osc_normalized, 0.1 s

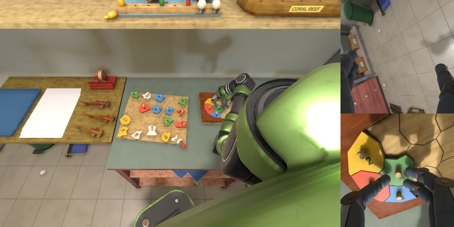R 421 -607 48, 0 0 -100, -82 -57 0, 22, tips 0 -20 146, 12 22 147, -12 17 147. L 189 525 3, 59 14 -80, -72 -36 -60, 126, tips 0 75 145, 12 -74 147, -12 -74 147. Base. Head -32 56. Camera 92 -39 819, 47 -30 -83, -53 -85 0

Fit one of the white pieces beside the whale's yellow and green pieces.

[0.012, 0.066, 0.046, -0.001, -0.001, 0.013, 0.58, 0.000, 0.000, 0.000, 0.000, 0.000, 0.000, 0.000, 0.000, 0.000, 0.000, 0.000, 0.000, 0.000, 0.000, 0.000, -1.00, 0.000, 0.000, 0.000, 0.000, 0.000, 0.000, 0.000, 0.000, 0.000, 0.000, 0.000, 0.000, 0.000, 0.000]
